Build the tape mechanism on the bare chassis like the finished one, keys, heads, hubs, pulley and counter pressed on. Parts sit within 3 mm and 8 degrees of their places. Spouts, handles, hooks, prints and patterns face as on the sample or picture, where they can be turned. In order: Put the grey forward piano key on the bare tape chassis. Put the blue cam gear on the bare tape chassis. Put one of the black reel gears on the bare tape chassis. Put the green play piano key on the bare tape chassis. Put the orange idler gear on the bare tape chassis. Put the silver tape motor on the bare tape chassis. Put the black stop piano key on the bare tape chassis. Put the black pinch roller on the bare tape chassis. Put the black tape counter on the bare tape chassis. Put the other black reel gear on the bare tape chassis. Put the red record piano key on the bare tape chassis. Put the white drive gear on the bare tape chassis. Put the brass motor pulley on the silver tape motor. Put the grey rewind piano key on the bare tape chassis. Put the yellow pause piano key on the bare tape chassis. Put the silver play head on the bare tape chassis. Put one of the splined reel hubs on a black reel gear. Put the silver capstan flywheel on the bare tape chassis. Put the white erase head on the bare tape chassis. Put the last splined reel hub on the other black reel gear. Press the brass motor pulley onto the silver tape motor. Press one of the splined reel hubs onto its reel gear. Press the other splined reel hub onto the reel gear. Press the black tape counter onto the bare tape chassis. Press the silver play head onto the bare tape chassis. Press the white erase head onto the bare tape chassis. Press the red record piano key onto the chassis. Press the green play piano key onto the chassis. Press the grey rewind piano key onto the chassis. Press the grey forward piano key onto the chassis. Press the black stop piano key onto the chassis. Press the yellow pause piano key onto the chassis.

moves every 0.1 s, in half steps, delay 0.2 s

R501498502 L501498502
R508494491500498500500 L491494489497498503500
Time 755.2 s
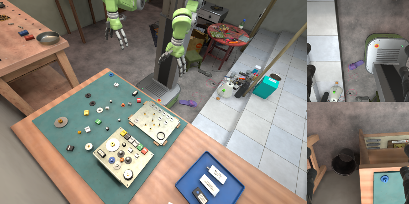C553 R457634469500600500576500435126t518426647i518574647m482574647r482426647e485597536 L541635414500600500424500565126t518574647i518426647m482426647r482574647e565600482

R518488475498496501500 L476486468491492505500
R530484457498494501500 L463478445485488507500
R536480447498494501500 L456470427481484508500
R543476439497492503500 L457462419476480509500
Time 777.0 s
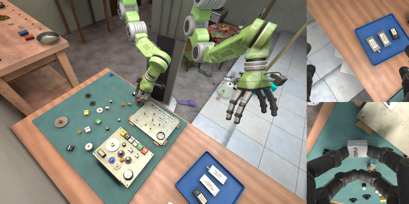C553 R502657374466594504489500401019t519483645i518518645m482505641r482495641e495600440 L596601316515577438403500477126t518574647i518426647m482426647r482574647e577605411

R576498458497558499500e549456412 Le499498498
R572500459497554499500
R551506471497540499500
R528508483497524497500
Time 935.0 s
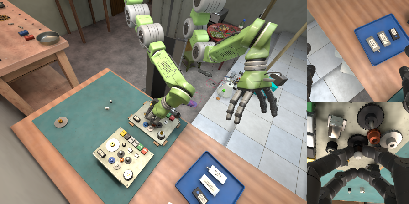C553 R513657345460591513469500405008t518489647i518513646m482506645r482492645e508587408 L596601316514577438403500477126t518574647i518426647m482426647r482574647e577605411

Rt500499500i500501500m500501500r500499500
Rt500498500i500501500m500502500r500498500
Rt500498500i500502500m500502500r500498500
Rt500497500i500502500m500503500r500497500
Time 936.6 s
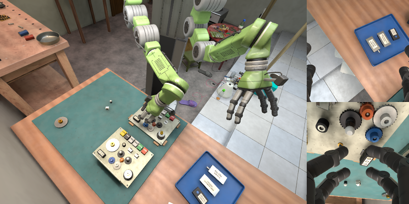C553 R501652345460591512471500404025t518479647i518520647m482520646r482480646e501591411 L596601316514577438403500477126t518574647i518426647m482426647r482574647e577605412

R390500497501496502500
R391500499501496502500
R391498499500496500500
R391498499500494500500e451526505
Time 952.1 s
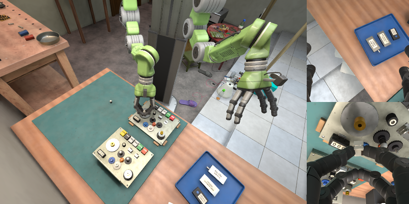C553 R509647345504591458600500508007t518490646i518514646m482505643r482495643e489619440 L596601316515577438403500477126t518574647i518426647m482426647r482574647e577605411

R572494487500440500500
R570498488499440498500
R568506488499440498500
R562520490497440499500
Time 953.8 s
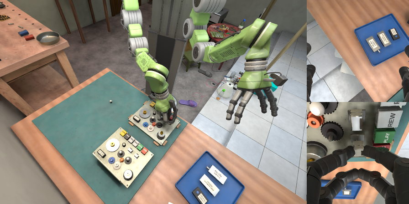C553 R536655339533591474563500578008t518490646i518513646m482505643r482495643e494615428 L596601316514577438403500477126t518574647i518426647m482426647r482574647e577605411

R499508504
R498510505
R498514505
R498516505
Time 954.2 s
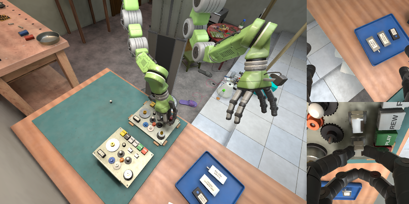C553 R536656339533591473563500578007t518490646i518513646m482505643r482495643e494616429 L596601316514577438403500477126t518574647i518426647m482426647r482574647e577605411

R498518505
Ri499466481m500476485
Re499520503
Ri499466481
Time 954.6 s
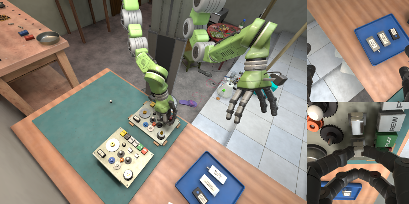C553 R536656339533590473563500578007t518490646i518513646m482505643r482495643e494616429 L596601317514577438403500477126t518574647i518426647m482426647r482574647e577605411

Ri499466481
Ri499466481
Ri499466481
R498520505i498466481
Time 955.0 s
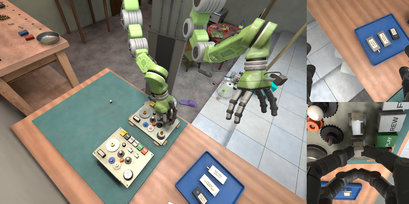C553 R536656339533590473563500578007t518490646i518513646m482505643r482495643e494617428 L596601316514577438403500477126t518574647i518426647m482426647r482574647e577605411

R498524505i498466481
R498526507t501523488i498466481
R498526507i498466481
R500528506t501524487m500475485r500525485
R500530506
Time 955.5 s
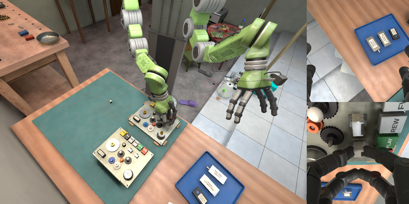C553 R536657339533590473563501578007t518490646i518513646m482505643r482495643e494617429 L596601317515577438403500477126t518574647i518426647m482426647r482574647e577605411

hold
hold
Rt500525486i500466481m500474484r500526484
hold
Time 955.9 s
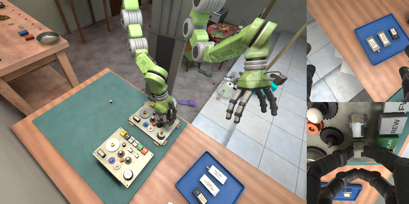C553 R536657339533590473563501578007t518490646i518513645m482505643r482495644e494617429 L596601317515577437403500477126t518574647i518426647m482426647r482574647e577605411

R500524506
R499512504
R499500503i500465480m500474483r500526483
R500498500
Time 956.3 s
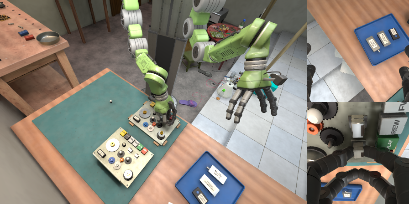C553 R535657339533591473563500578007t518490646i518513646m482505643r482495643e494617428 L596601317515577438403500477126t518574647i518426647m482426647r482574647e577605411

hold
hold
hold
Rt500519490i500473486m500480488r500520488
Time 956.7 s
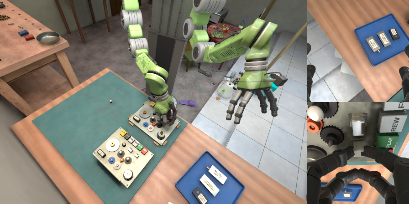C553 R536657339533591474563500578007t518490646i518513646m482505643r482495643e494616428 L596601316514577438403500477126t518574647i518426647m482426647r482574647e577605411

Rt500507498i500490497m500493497r500507497
R499500503t500499500i500500501m500501500r500499500
Rt500499500i500501500m500501500r500499500
Rt500498500i500501500m500501500r500499500
Rt500498499i500502499m500502499r500498499
Rt500496500i500503500m500503500r500497500
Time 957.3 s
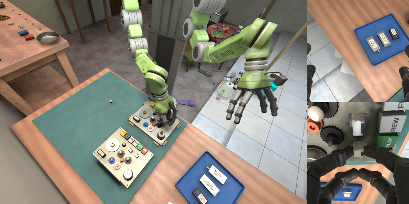C553 R536657339533591474563500578012t518488647i518515647m482507644r482493644e494616428 L596601316514577438403500477126t518574647i518426647m482426647r482574647e577605411

Ri500504500r500497500
Rt500498500i500504500
Ri500504500
Ri500504500
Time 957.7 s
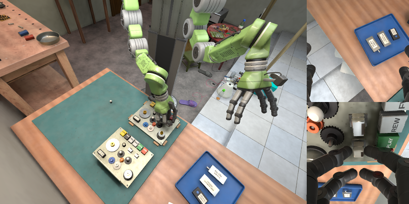C553 R536657339533591474563500578017t518484647i518517646m482510644r482490644e494617428 L596601316514577438403500477126t518574647i518426647m482426647r482574647e577605411

hold
R499496504i500504501
R499482504i500504501
R493464505
R467456516i500501501m500501500r500498500
R434462530t500499500i500498500m500504501r500496501
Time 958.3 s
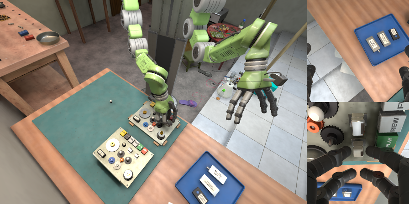C553 R536655339533591474563500578021t518484646i518520646m482510644r482490644e494616428 L596601316514577438403500477126t518574647i518426647m482426647r482574647e577605411

R410478539i500496500m500505502r500495502
R399494543m500505502r500495502
R393506545
R393508545m500503501
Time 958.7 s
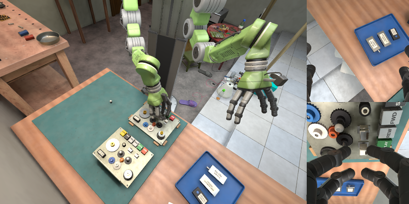C553 R522649345533591473563500578020t518483646i518519646m482514645r482486645e486618435 L596601316514577438403500477126t518574647i518426647m482426647r482574647e577605411

R393510545
R393510545
R394510547
R394508547r500499500
